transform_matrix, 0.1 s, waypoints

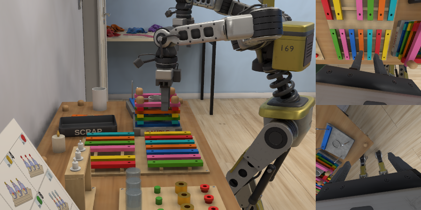R 402 -30 243, 0 0 -100, 0 -100 0, 110. L 189 506 143, 0 0 -100, 36 -93 0, 32. Base. Camera -416 1614 509, 48 -83 -28, -87 -50 1
right matrix: 1.000 0.000 0.000 0.402 0.000 -1.000 0.001 -0.030 0.000 -0.001 -1.000 0.243; gripper: 0.110
left matrix: 0.931 0.364 0.000 0.189 0.364 -0.931 -0.002 0.506 0.000 0.002 -1.000 0.143; gripper: 0.032
base: 0.000 0.000 0.000

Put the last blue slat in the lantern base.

right matrix: 1.000 0.000 0.000 0.402 0.000 -1.000 0.000 -0.030 0.000 0.000 -1.000 0.243
left matrix: 0.850 0.526 -0.003 0.147 0.526 -0.850 0.002 0.548 -0.002 -0.003 -1.000 0.097
base: 0.000 0.000 -0.001
